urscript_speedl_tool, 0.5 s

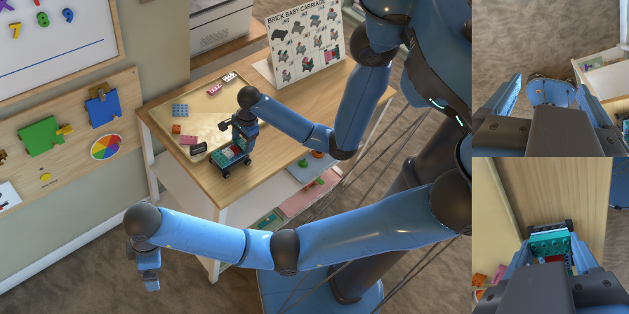R 111 1075 880, 0 100 0, 63 0 -78, 63. L -126 924 364, 0 100 0, -16 0 99, 94. Base. Camera 1155, 7 79 60, 100 -8 0

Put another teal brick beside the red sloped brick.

speedl(in_tool([-0.001, 0.000, 0.024, -0.02, 0.03, 0.00]), a=5) # right
rq_move(112) # right
speedl(in_tool([0.000, 0.000, 0.000, 0.00, 0.00, 0.00]), a=5) # left
rq_move(0) # left
set_base([0.000, 0.000, 0.000])
